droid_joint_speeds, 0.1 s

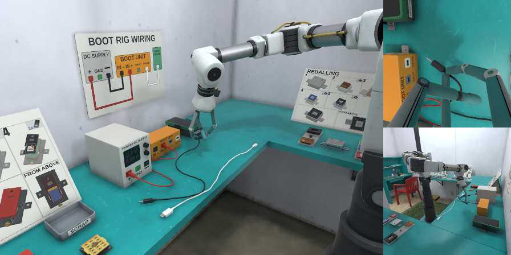R joints 85 33 -97 93 -115 81 91, 589 -127 82, 28 -14 -95, -84 44 -31, 30, tips 0 53 155, 6 1 196, -6 0 196. Torso joints 394. Base. Camera 24 574 487, 60 -71 -38, -76 -65 -1

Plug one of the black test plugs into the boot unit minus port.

[-0.04, -0.27, 0.00, -0.07, -0.04, -0.14, -0.43, 0.80, 0.000, 0.000, 0.000, 0.000, 0.000, 0.000, 0.000, 0.000, 0.000, 0.000, 0.000, 0.000, 0.00]
